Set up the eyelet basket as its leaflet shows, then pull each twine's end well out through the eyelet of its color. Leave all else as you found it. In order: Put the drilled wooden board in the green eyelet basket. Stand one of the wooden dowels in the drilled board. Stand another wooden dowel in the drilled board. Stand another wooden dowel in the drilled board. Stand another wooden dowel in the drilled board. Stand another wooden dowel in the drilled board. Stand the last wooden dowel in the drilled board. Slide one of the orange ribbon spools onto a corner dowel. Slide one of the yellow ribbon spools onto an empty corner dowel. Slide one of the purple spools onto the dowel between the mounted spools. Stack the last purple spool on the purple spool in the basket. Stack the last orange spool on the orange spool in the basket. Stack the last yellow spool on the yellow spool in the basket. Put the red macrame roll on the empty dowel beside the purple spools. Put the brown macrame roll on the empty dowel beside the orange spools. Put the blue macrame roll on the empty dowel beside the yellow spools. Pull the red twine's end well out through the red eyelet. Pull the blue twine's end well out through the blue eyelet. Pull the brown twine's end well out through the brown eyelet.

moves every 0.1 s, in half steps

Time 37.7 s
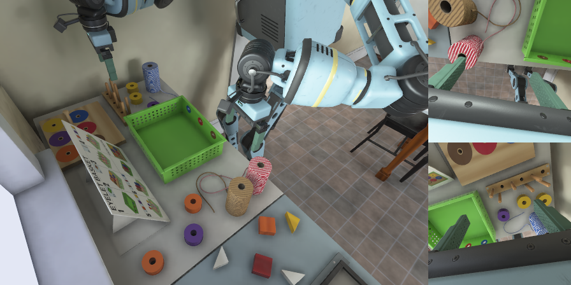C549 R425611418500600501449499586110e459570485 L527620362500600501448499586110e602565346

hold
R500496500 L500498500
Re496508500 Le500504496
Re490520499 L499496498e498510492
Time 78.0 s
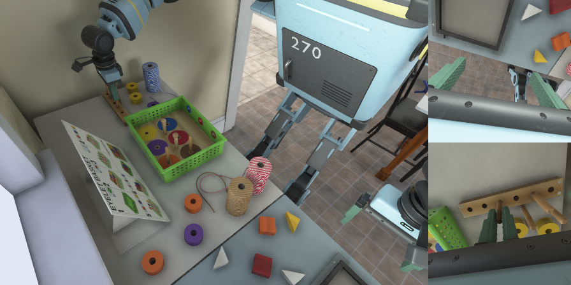C549 R419646428500600500442500581010e468564481 L586620290500600501432499574110e663576284

hold
R500496500
R500480500
R502462499
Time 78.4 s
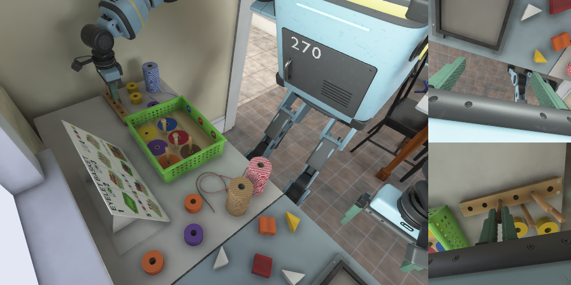C549 R419645428500600500441500581009e468563481 L586620290500600501432499574110e663576284

R514448492
R532438480
R554442469
R571452459
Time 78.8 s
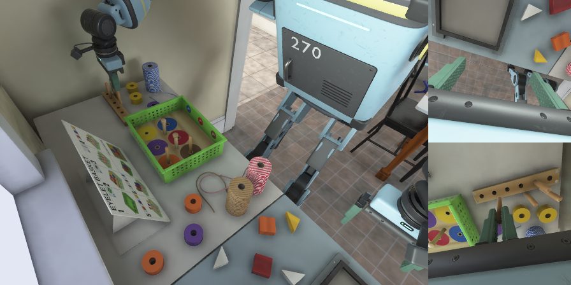C549 R426632424500600500442500581009e469559485 L586620290500600501432499574110e663576284

R577456454
R579460453e498486501
R582468451
R584476450
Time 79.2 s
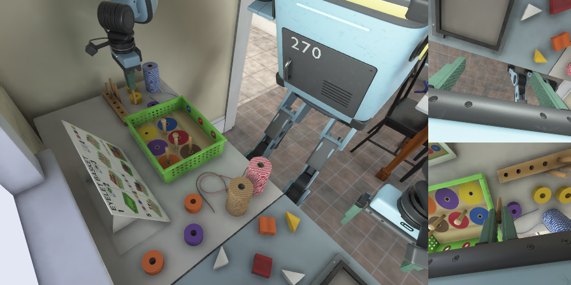C549 R444624413500600500442500581009e469557485 L586620290500600501432499574110e663576284

R584484450
R586488449
R586492449
R586496449
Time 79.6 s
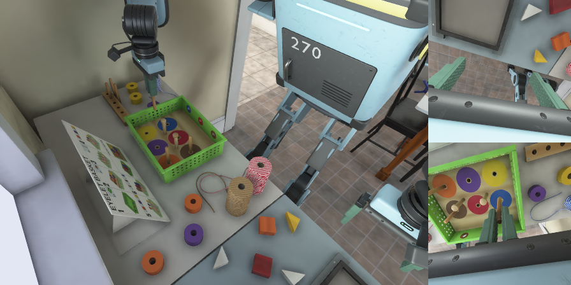C549 R463621402500600500442500581009e466559479 L586620290500600501432499574110e663576284

R582510451
R572526456e488520448
R551534468
R529532482
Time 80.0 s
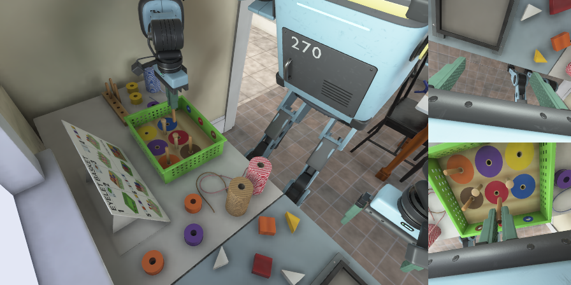C549 R478625393500600500442500581009e464564468 L586620290500600501432499574110e663575284

R515520494
R504506498
hold
hold
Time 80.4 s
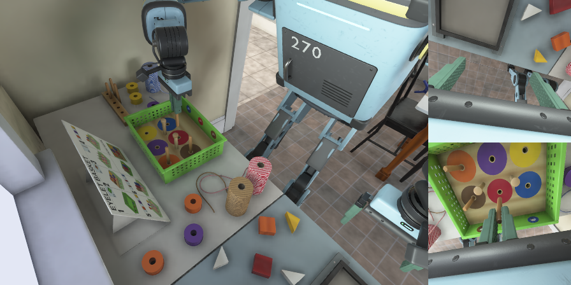C549 R480628392500600500441500581009e464566467 L586620290500600501432499574110e663576284

R500516500
R500532500
R500544500
R498548501
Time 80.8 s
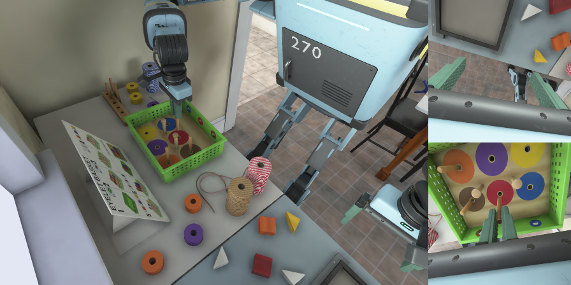C549 R480634392500600500441500581009e464568466 L586620290500600501432499574110e663576284

R498542501
R500532500
R500524500
R500518500
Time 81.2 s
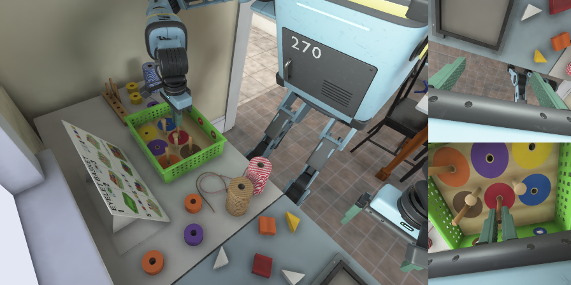C549 R480641392500600500441500581009e465571466 L586620290500600501432499574110e663576284

R500518500
R500522500
R500526500
R500526500
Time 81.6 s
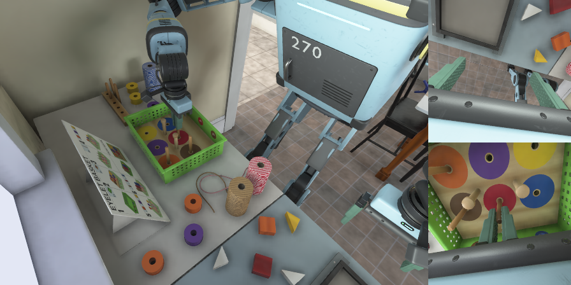C549 R480645392500600500441500581009e465573466 L587620290499600501432499574110e663575284

R500518500
hold
hold
R498508501
R498504501500500500513
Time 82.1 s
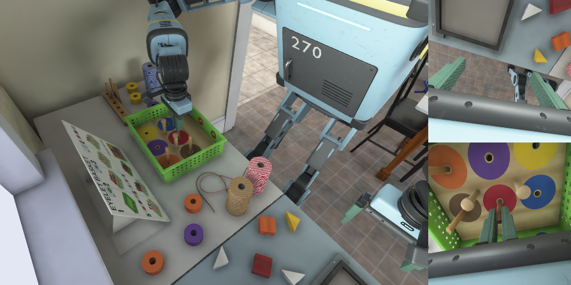C549 R480646392500600500441500581009e465573465 L587620291500600501432499574110e663576284

R498502501
hold
hold
R500496500
